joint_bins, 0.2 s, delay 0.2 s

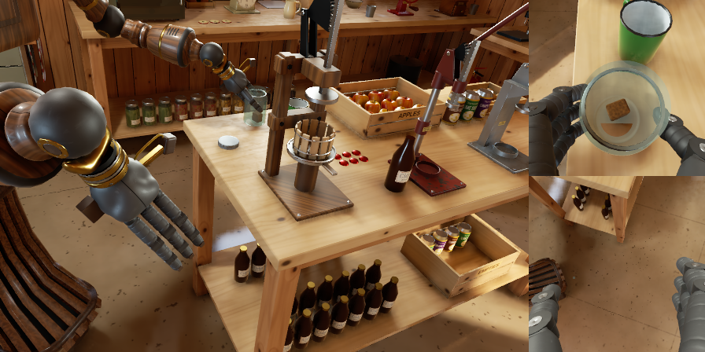R joints 45 13 71 36 -107 27, 693 -253 256, 15 40 -90, 93 -37 -1, 126, tips 0 -75 145, 23 74 147, 0 74 147, -23 74 147. L joints 0 42 83 14 -51 135, 560 623 78, 53 41 -74, 61 -79 0, 75, tips 0 50 145, 23 -38 146, 0 -42 146, -23 -39 146. Torso joints 915. Camera 966 -669 694, -21 80 -56, 94 32 10

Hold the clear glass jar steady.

118 128 136 144 139 134 255 128 128 128 128 128 128 128 128 128 128 128 128 124 136 138 135 122 131 117 128 126 127 128 129 127 128 129 127 128 130 128 128
